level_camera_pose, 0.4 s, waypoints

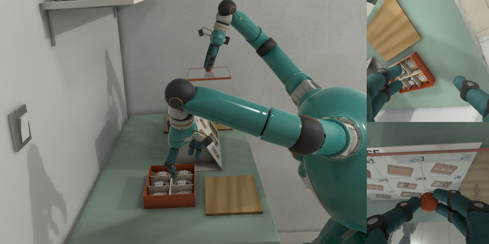R 84 333 1807, -35 94 1, 3 0 100, 18, tips 0 -19 145, 12 16 147, -12 17 147. L -26 456 1096, -1 90 43, -61 33 -72, 72, tips 0 45 145, 12 -44 147, -12 -44 147. Base. Camera 671, -2 30 95, 100 6 0
R521583702465594501503500600018t500500500i500500500m500500500 L494614524499590543439533428072t500500500i500500500m500500500 B500500500

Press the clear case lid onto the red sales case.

R532587667466594501503500600003t500512496i500492497m500492497
